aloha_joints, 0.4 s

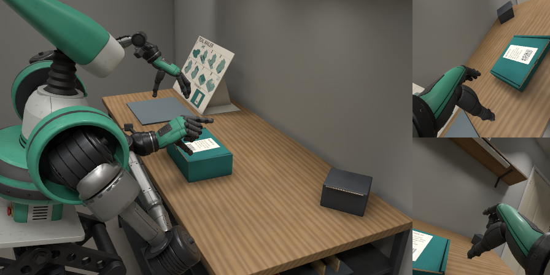R joints 46 20 -77 134 119 97 -109, 447 7 957, 87 -1 -49, 48 -17 86, 71, tips 15 -12 123, 15 104 124, 6 43 74, -10 40 66, -22 39 59. L joints 69 88 -40 111 101 -68 -9, 498 347 971, 1 -1 -100, -85 52 -1, 96, tips 15 12 123, 21 -106 124, 4 -106 126, -13 -106 122, -28 -104 103. Torso joints 163. Base. Camera -34 -966 1452, 42 81 -42, 89 -45 1
[1.210, 1.535, -0.697, 1.935, 1.754, -1.188, -0.150, 1.00, 0.015, 0.012, 0.123, 0.021, -0.106, 0.124, 0.004, -0.106, 0.126, -0.013, -0.106, 0.122, -0.028, -0.104, 0.103, 0.800, 0.341, -1.336, 2.337, 2.083, 1.702, -1.907, 0.73, 0.015, -0.012, 0.123, 0.015, 0.104, 0.124, 0.006, 0.043, 0.074, -0.010, 0.040, 0.066, -0.022, 0.039, 0.059, 0.163, 0.000, 0.000, 0.000]

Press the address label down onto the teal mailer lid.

[1.210, 1.542, -0.696, 1.938, 1.732, -1.187, -0.126, 1.00, 0.015, 0.011, 0.123, 0.021, -0.106, 0.124, 0.004, -0.106, 0.126, -0.013, -0.107, 0.122, -0.028, -0.104, 0.103, 0.800, 0.339, -1.338, 2.335, 2.082, 1.703, -1.908, 0.73, 0.015, -0.012, 0.123, 0.015, 0.106, 0.124, 0.006, 0.043, 0.074, -0.010, 0.040, 0.066, -0.021, 0.039, 0.058, 0.163, 0.000, 0.000, 0.000]
